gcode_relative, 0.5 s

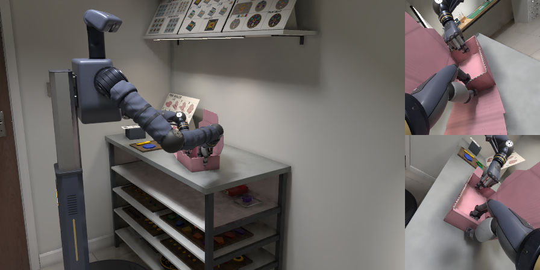R 510 -118 893, 1 10 -99, 8 99 10, 16, tips 15 32 123, 24 63 125, 6 64 124, -10 41 61, -21 40 55. L 509 103 880, -5 -17 -98, -11 98 -16, 0, tips 14 -41 124, 20 -53 125, 6 -54 125, -10 -43 56, -21 -42 51. Base. Camera -213 -1735 1457, 39 89 -23, 91 -41 0

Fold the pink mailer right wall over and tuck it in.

T1 G91 G1 X2.3 Y0.2 Z-0.4 A-1.0 B0.3 C0.5 S0.5
T1 M100 (thumb) 0.0 7.7 -2.8
T1 M100 (index) -0.1 -3.9 -1.4
T1 M100 (middle) 0.4 -3.1 -1.8
T1 M100 (ring) 0.0 -0.1 -0.9
T2 G91 G1 X-0.1 Y0.4 Z5.4 A0.0 B0.0 C0.0 S0.5
T2 M100 (thumb) -1.2 1.0 0.0
